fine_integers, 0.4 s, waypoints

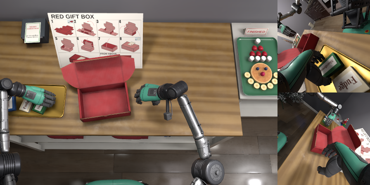R 543 -216 1001, 1 0 -100, 21 98 0, 44, tips 15 18 124, 21 77 125, 4 76 125, -12 77 121, -27 79 109. L 600 281 886, 22 -9 -97, 41 91 1, 67, tips 15 -6 125, 21 -88 126, 4 -88 126, -13 -89 122, -28 -89 109. Base. Camera 209 -161 2164, 31 -1 -95, -3 -100 0
54276,-21622,100110,3372,31092,-51,4380,1507,1765,12413,2142,7653,12492,384,7636,12499,-1248,7696,12135,-2725,7858,10941,60049,28056,88580,6136,28356,-671,6733,1516,-550,12453,2127,-8812,12574,403,-8753,12550,-1277,-8864,12191,-2781,-8931,10887,0,0,0

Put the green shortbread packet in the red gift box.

54262,-21624,100136,3596,31013,15,4369,1519,1770,12413,2140,7608,12489,386,7641,12495,-1245,7672,12130,-2721,7876,10939,60049,28056,87980,6138,28339,-656,5383,1527,-1283,12455,2123,-8227,12566,407,-7874,12551,-1274,-8058,12190,-2773,-7976,10944,-8,-19,0
